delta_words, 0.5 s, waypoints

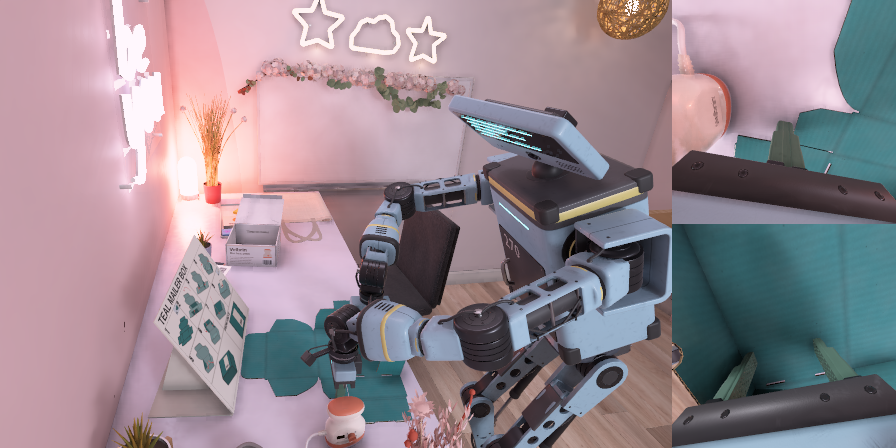R 134 824 1079, 0 100 0, -99 0 -10, 79. L 51 818 827, 0 100 -4, -12 4 99, 0. Base. Camera 839, 2 40 92, 100 -5 0

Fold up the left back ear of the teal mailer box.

R right 2 down 9 away 1 tipleft 1 open 1 L left 3 down 11 away 9 tipaway 2 B500500500
